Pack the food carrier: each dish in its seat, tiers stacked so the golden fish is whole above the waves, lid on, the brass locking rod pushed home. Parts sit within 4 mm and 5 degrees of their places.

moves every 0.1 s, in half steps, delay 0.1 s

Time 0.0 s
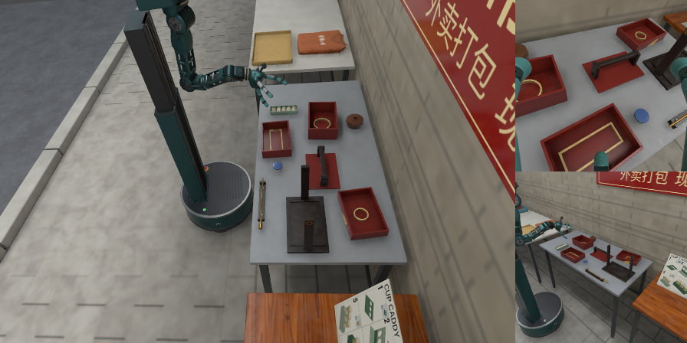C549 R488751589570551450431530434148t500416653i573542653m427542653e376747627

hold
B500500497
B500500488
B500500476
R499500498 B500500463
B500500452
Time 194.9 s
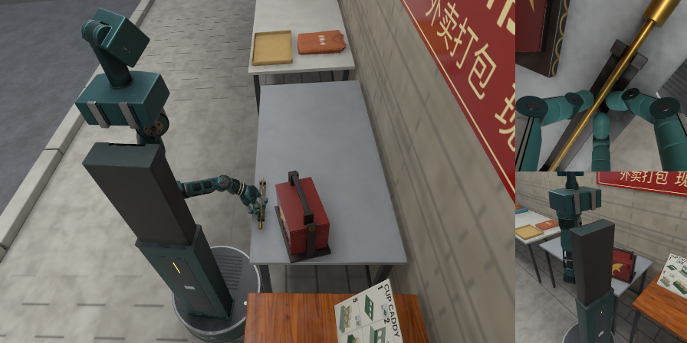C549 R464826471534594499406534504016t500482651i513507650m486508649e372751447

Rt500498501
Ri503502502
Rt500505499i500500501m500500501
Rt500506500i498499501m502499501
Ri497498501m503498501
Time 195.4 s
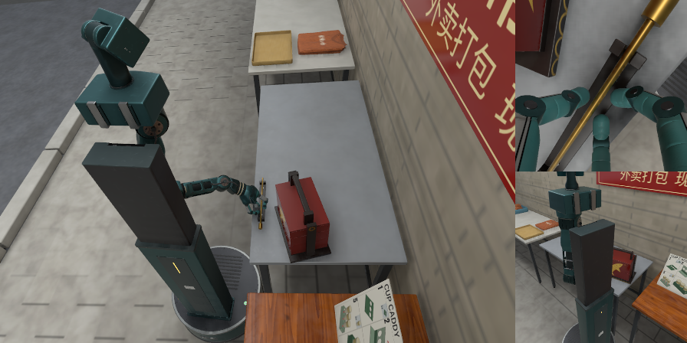C549 R463826471534594499406534504025t500477653i517510652m482510652e372751447

Rt500505500i496498500m504498500
Rt500500499i496497500m504497500
Ri495497500m505497500
hold
Ri496498500m504498500
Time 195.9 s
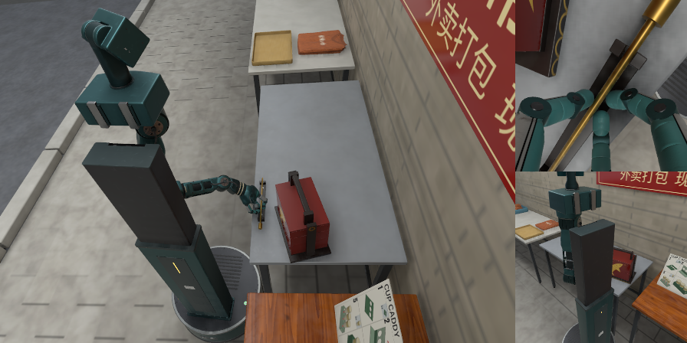C549 R463826471534594499406534504015t500482653i513508652m487508652e372751447

Ri496498500m504498500
Ri496498500m504498500
Ri496498500m504498500
Ri496498500m504497500
Rt500504499i495497497m505497497
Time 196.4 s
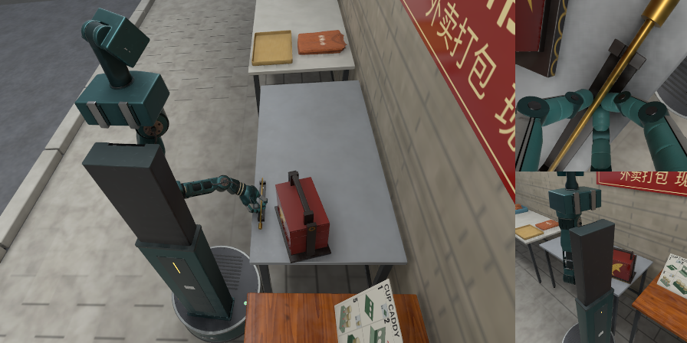C549 R463826471534594499406534504008t500481652i508504653m492505653e372751447

Rt500510495i487493491m512493491
Rt500516492i481489485m519489485
hold
Ri481489486
hold
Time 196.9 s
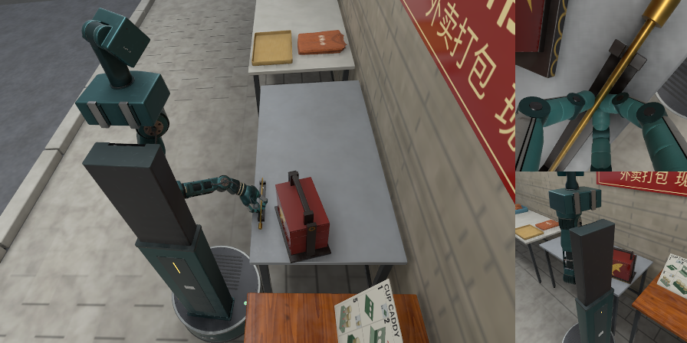C549 R463827471534594499406534504003t500484651i505503651m494503651e372751447

hold
R500474500
R500448500
R500426500
R497414502
R492412516498492504500
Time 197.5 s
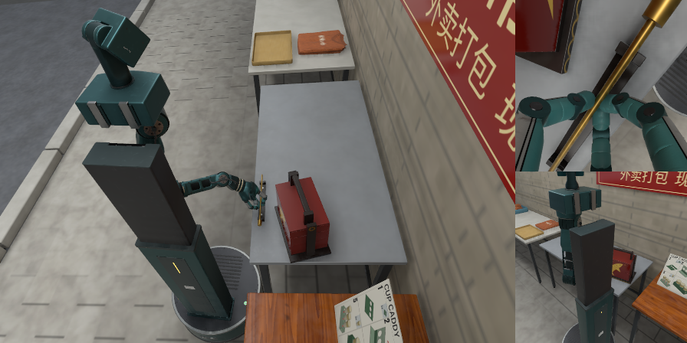C549 R463819471534594499406534504003t500484651i505503651m494503651e369750446

R485420535497484505500
R475442561496476508500
R464460583496470511500
R457470593496468511500
R452474594496470508500
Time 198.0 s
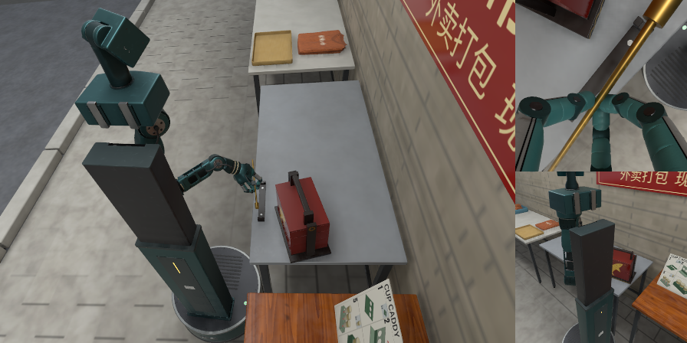C549 R459800481530595501405530490003t500484651i505503651m494503651e370750442

R448474592498470507500
R446474589498470507500
R443476586498470507500
R443474589499472506500
R442474587499472506500
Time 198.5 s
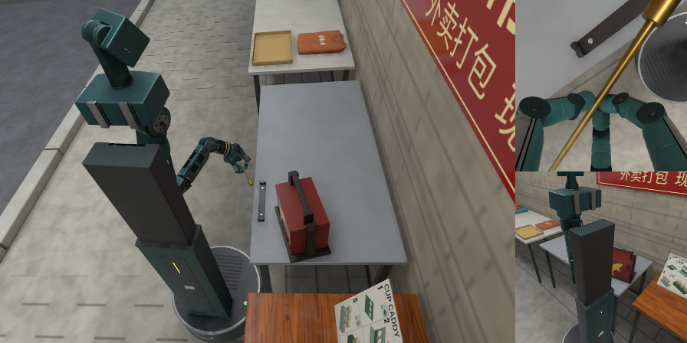C549 R444792507522597505411522460003t500484651i505503651m494503651e381751442

R442474587498472507500
R444476583498472507500
R447478578498474507500
R452480569498478507500
R459480561499482506500
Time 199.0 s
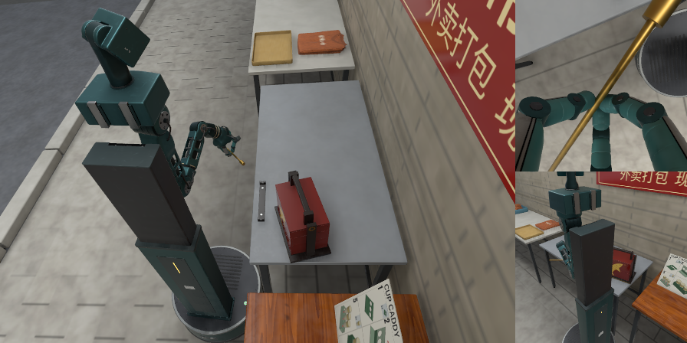C549 R429786530516598507423517438003t500484651i505503651m494503651e388753454

R466484550498484504500
R473488540498486504500
R483492524
hold
hold
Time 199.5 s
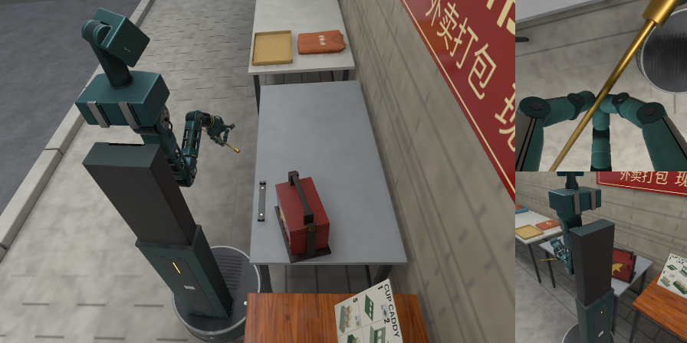C549 R420782542512599507431513428003t500484651i505503651m494503651e390752465

hold
hold
B500500499
B500500489
B500500472
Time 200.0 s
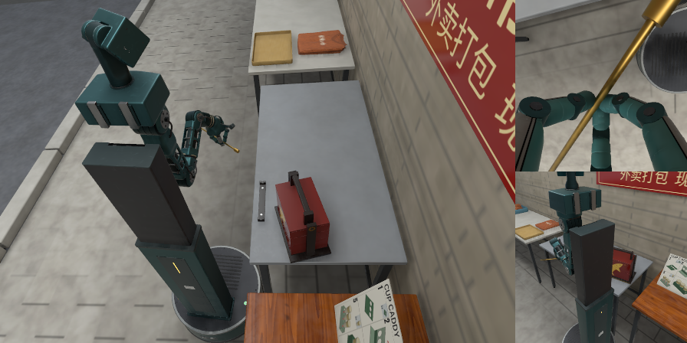C549 R420782542511599507431513429003t500484651i505503651m494503651e390752465

R502498499 B499500456
R503500500 B497500450
R503500500 B495500455
B492499467
B489499479
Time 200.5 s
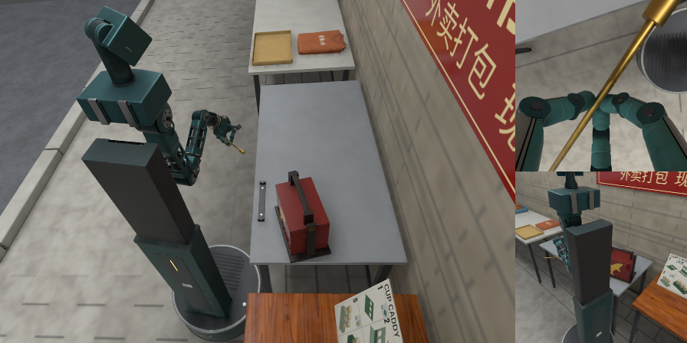C549 R429782541512599506426513435003t500484651i505503651m494503651e393752466

R496494490 B491499498
B489499503
B484499506
B478499507
B472499507
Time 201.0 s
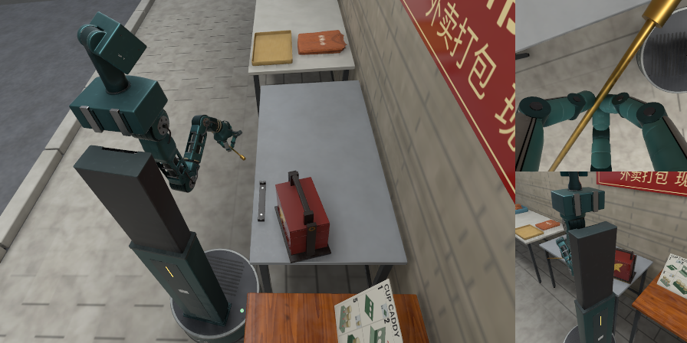C549 R429782531512599506424513436003t500484651i505503651m494503651e391752458

B466499507
B460499508
R499496496 B455499508
B451499509
B447499511
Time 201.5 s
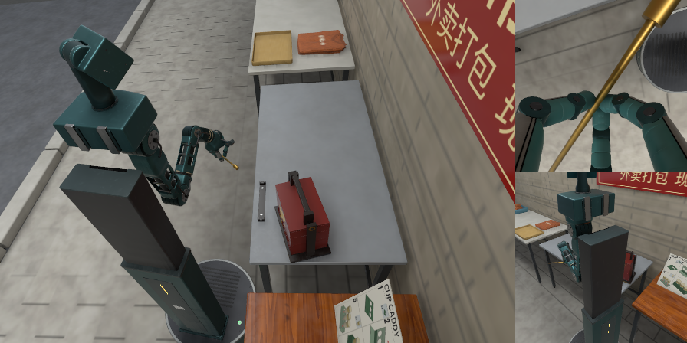C549 R422782516512599506426513433003t500484651i505503651m494503651e386752439

B443499512
B439499513
B436499514
B433499515
B431499516
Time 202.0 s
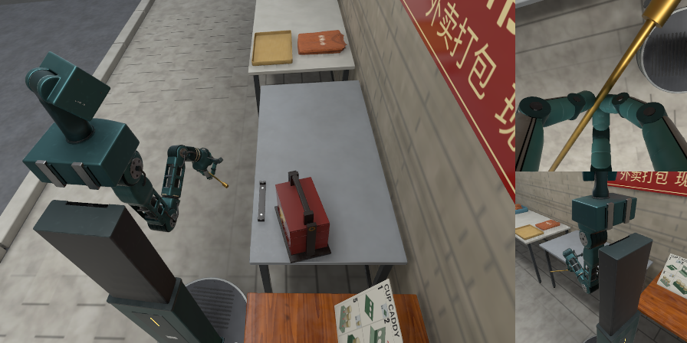C549 R409782486512599507431513429003t500484651i505503651m494503651e379752409

B429499517
B427499517
B425499518
B425499519
B425499519
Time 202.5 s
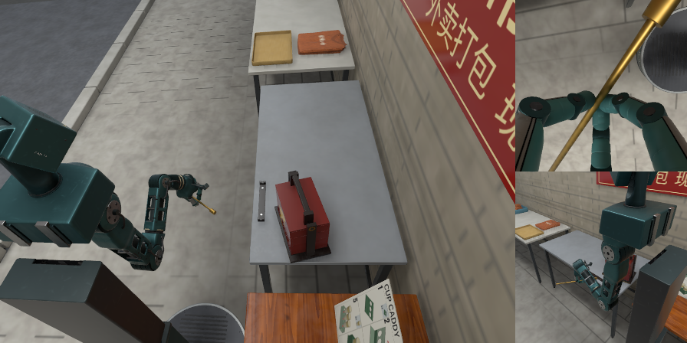C549 R397782450511599508436513424003t500484651i505503651m494503651e373752371

B425499519
B426499520
B426499521
B427499520
B428499520
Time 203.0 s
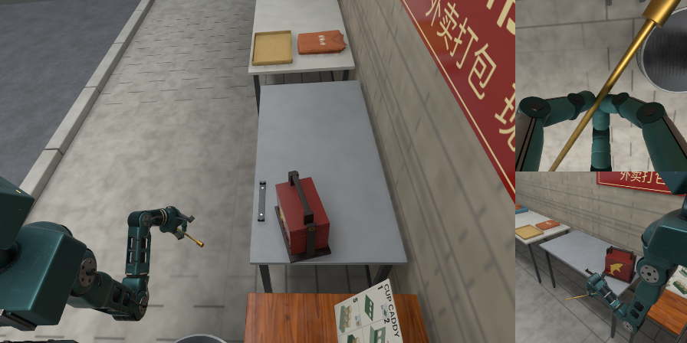C549 R388782415510599509442513420003t500484651i505503651m494503651e369752331

B430499520
B432499519
B436499518
B439500518
B442500517
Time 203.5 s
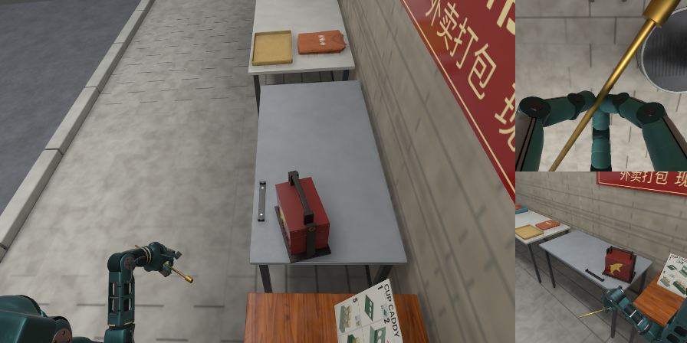C549 R382782378510599510448513416003t500484651i505503651m494503651e369752293

B445500517
B449499516
B453500514
B458500512
B463500511
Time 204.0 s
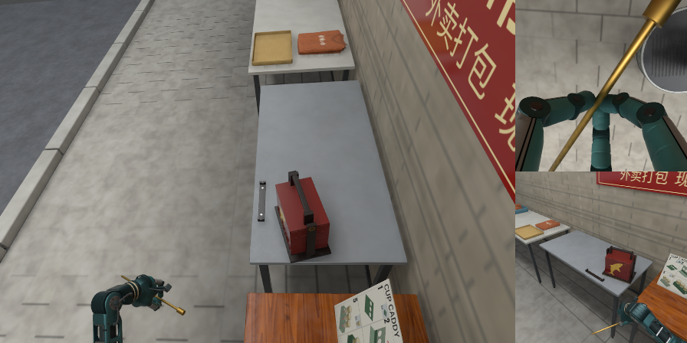C549 R378782347509599510453513413003t500484651i505503651m494503651e370752265

B468500511
B473500508
B478500507
B483500505
B489500504
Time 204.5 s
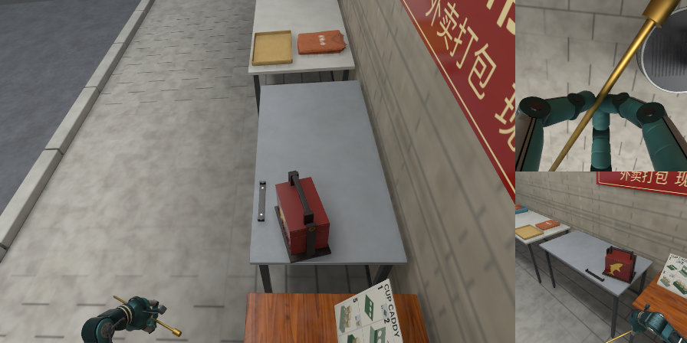C549 R377782331509599510456513411003t500484651i505503651m494503651e371752248

B495500502
B499500499
B503500492
B507500484
B510500475
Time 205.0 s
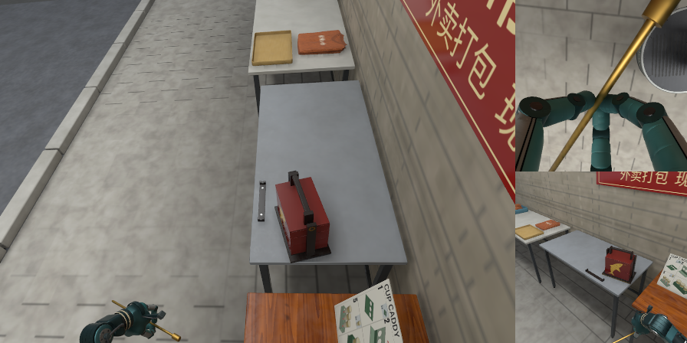C549 R377782328509599510456513411003t500484651i505503651m494503651e372752246

R503500501 B513500467
B516499459
B519499453
B522499447
B524499441
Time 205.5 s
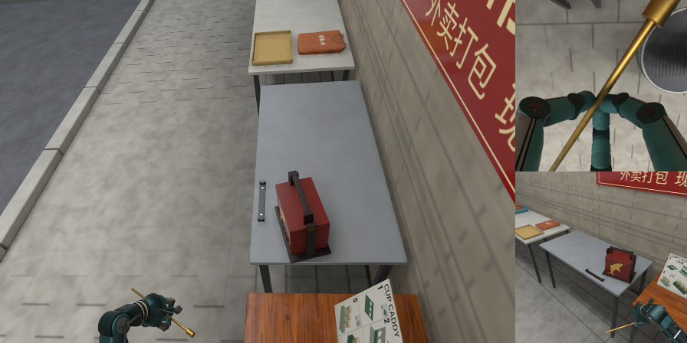C549 R392782334510599509445513418003t500484651i505503651m494503651e375752253

B526498434
B528498429
B530498427
R503498500 B531498424
B532498420
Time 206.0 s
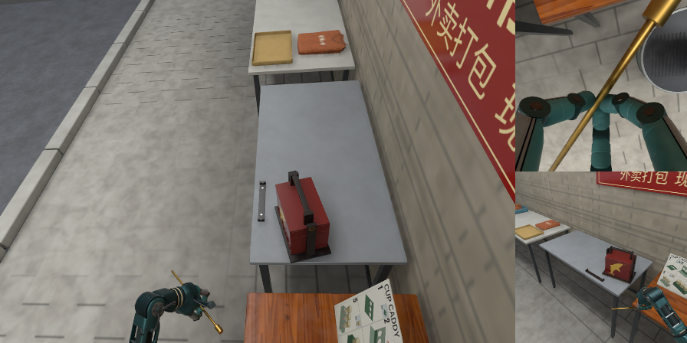C549 R416782341512599507428513432003t500484651i505503651m494503651e384752267

B533497417
B534497415
R501500498 B534497416
B534497418
B533497419
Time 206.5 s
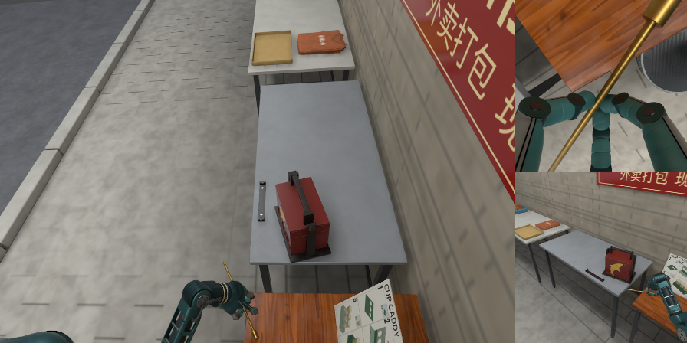C549 R456782340513599502409513460003t500484651i505503651m494503651e399752280

B532497421
B531497423
B530498428
B528498432
B526498436
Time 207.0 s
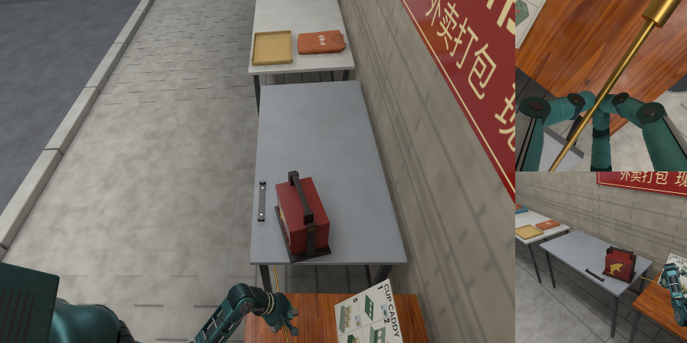C549 R488782329513599498402513488003t500484651i505503651m494503651e416752288

B523498441
B521498448
R498498500 B518499454
B516499462
B513499468
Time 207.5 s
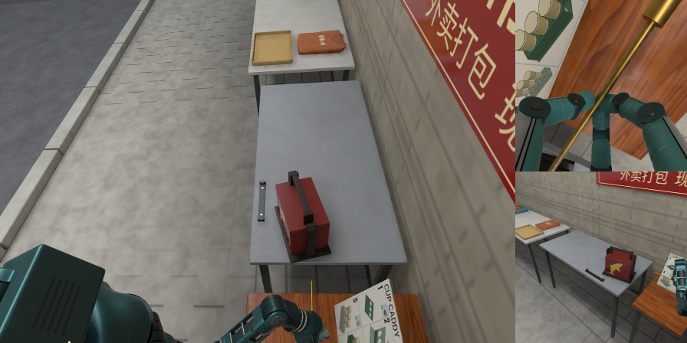C549 R509782315513599496401513509003t500484651i505503651m494503651e430752290

B509499475
R498498500 B506499483
R496496500 B503499491
hold
hold
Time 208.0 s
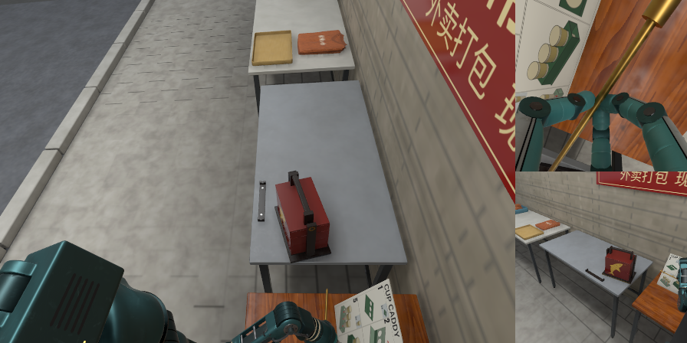C549 R516782309512599495402513517003t500484651i505503651m494503651e435752290

hold
hold
R508496521500494502500 B500500500
R515492545500488504500
R525486564500482504500
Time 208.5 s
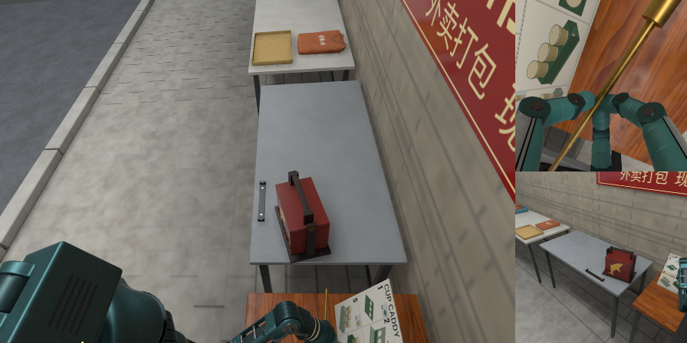C549 R516782310512599495402513515003t500484651i505503651m494503651e436752291

R528482578502480506500
R531478588503478508500
R529478590503476508500
R526478582503478508500
R522480575503482508500
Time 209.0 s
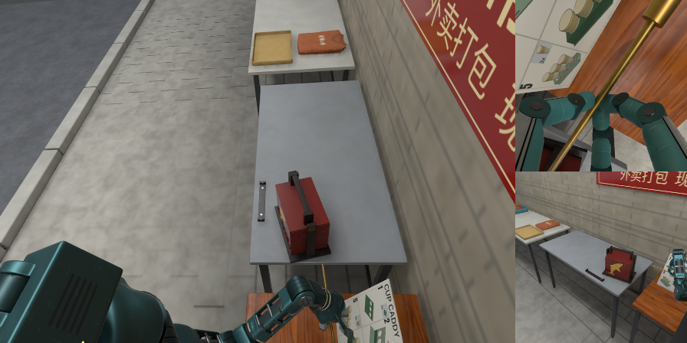C549 R523778329507600497400507499003t500484651i505503651m494503651e450748301

R519482565502484506500
R516484555502486504500
R511486545502488504500
R509490533502492504500
R505494518
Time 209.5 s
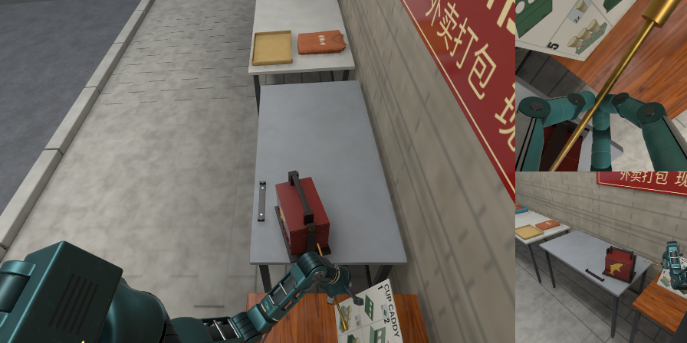C549 R528774347501600499401501483003t500484651i505503651m494503651e460741310

R502496506500498500500
hold
hold
R493498511
R488498523
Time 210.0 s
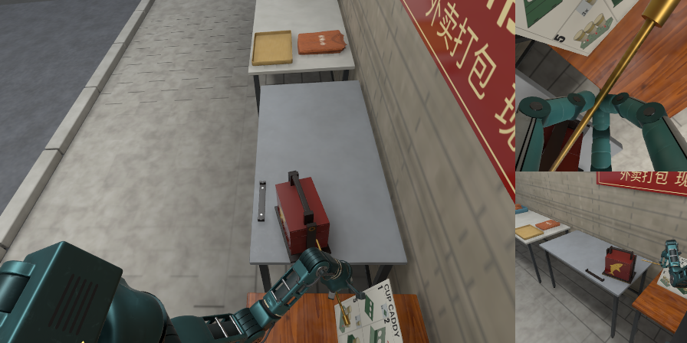C549 R529773350500600500402500480003t500484651i505503651m494503651e462740312

R488498531500498498500
R490498529
R492498525
R495498518
R497498510
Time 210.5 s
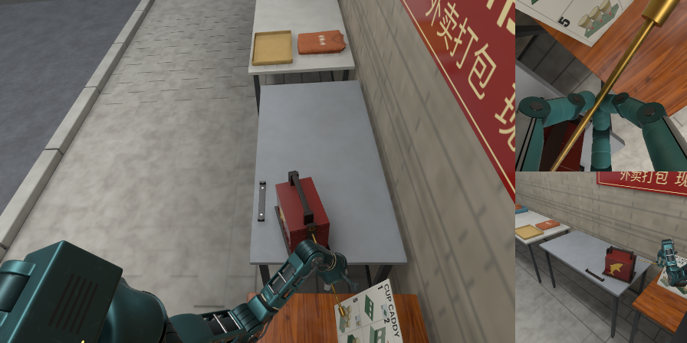C549 R526773357501600499402501479003t500484651i505503651m494503651e461739315

hold
hold
R500498500
R500498504502502500500
R501498508
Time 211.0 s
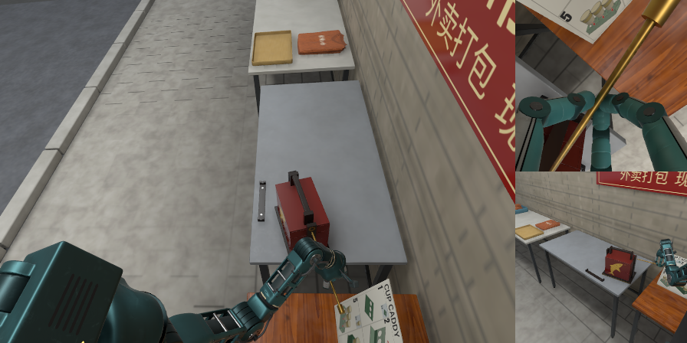C549 R526773358501600500402501479003t500484651i505503651m494503651e461739316

R499498510
R499498510
R497498510
R497498510
R497500510
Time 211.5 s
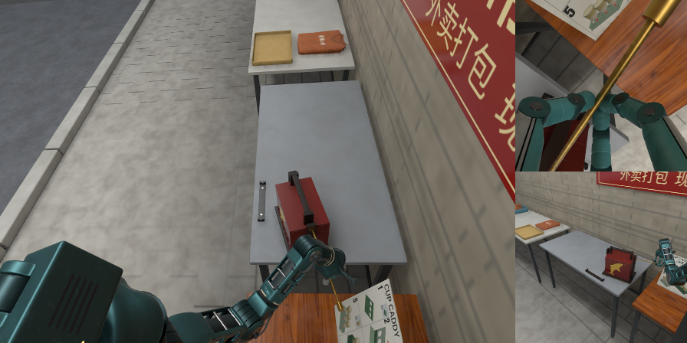C549 R526772361501600500402501480003t500484651i505503651m494503651e461738317

R497500512
R497498512
R497496510
R497498510
R497500510
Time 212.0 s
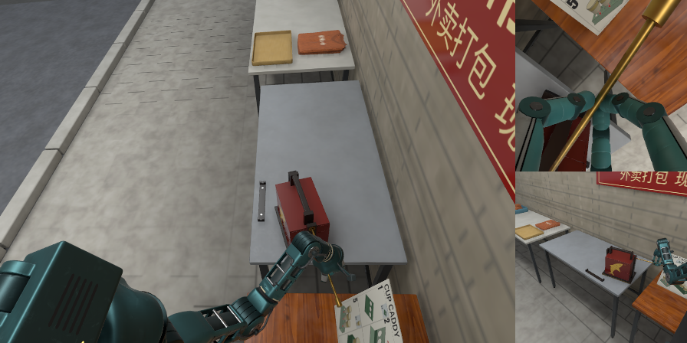C549 R525772364501600500402501480003t500484651i505503651m494503651e461738319

R497500512
R497498512
R499498510
R499498510
R497498510
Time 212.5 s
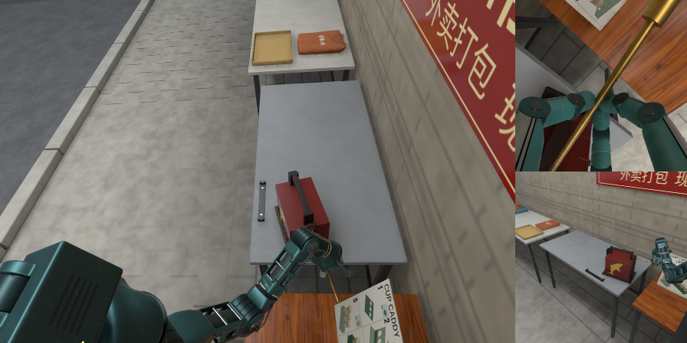C549 R524773367501600500402501480003t500484651i505503651m494503651e462737320

R497498512
R497498512
R497498510
R498500506
hold
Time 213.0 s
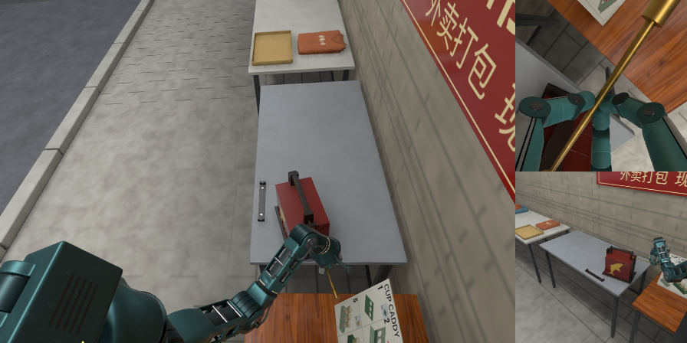C549 R524772370501600500402501480003t500484651i505503651m494503651e462736322

R500498500
hold
hold
R497498514
R492498533
R488498549
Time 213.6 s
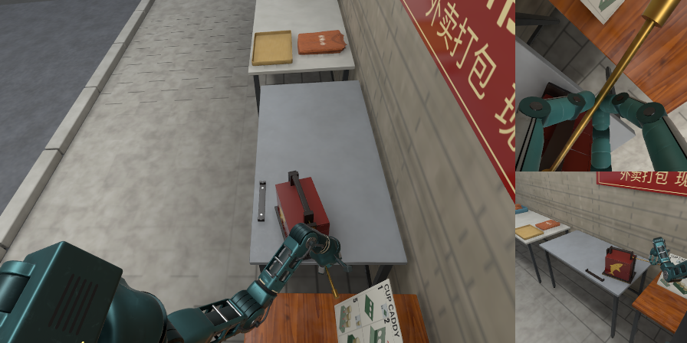C549 R524772371501600500402501480003t500484651i505503651m494503651e462735323

R486498559
R487498563500502500500
R485498563
R486498557
R488498549
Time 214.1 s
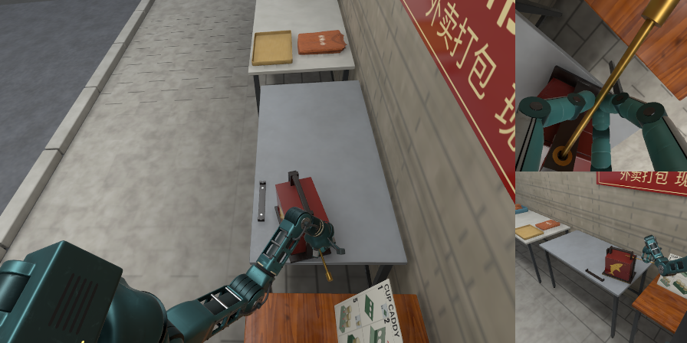C549 R521772385500600500402500481003t500484651i505503651m494503651e463729333

R493498539
R492498529
R495498516
hold
R500498500
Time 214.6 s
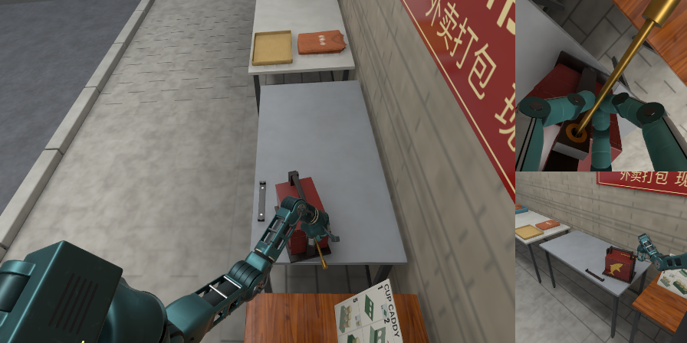C549 R518772396501600500402501481003t500484651i505503651m494503651e463723339

hold
hold
R500500500t500510495i488493490m512493490
R500500502t500499499i503501498m498501498
Rt500490501i515509501m485509501
Rt500489501i518510502m483510502
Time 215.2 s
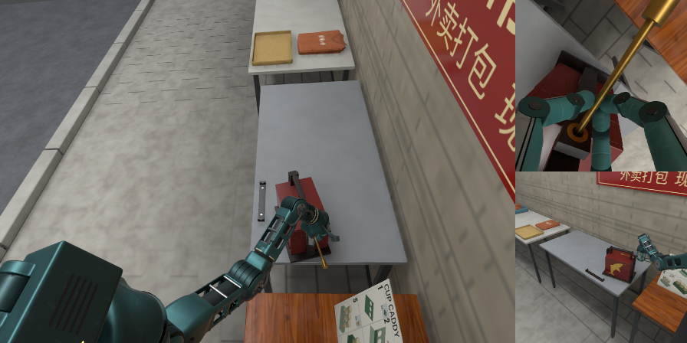C549 R518773397501600500402501481004t500483651i506504651m494504650e463723339

Rt500490501m485509502
Rt500496501
R501492488502500502500
R504482476504500504500
R509478465510504505500
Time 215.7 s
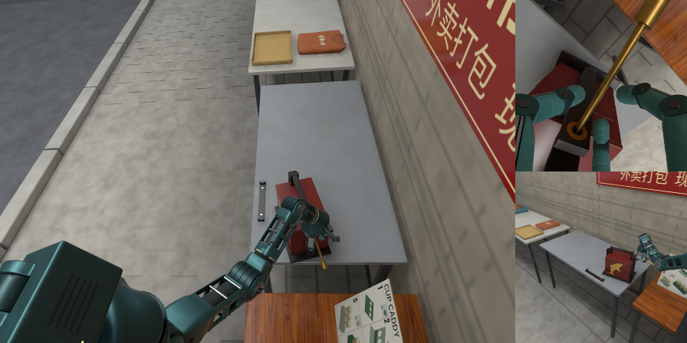C549 R518771395500600501402500481038t500472653i524514653m476514652e463723339

R513478459519508509500
R511484457525508514500
R511488459529510516500
R511492461531510518500
R511494465531510518500
